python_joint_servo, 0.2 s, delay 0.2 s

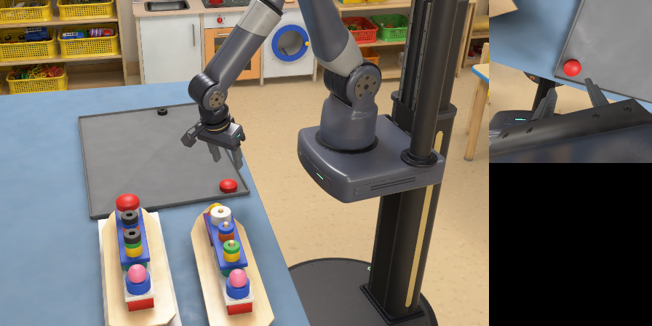R joints -6 36 103 -11 58 -23, 388 -5 99, -26 -19 -95, 59 -81 0, 55. Torso joints 517. Base. Camera 795 1232 865, -29 -81 -51, -94 34 0
arm.servo_j([-0.096, 0.628, 1.800, -0.197, 1.007, -0.407])
arm.gripper.move(0.055)
torso.move(0.517)
base.move(0.000, 0.000, 0.000)

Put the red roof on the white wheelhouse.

arm.servo_j([-0.067, 0.709, 1.821, -0.240, 0.914, -0.395])
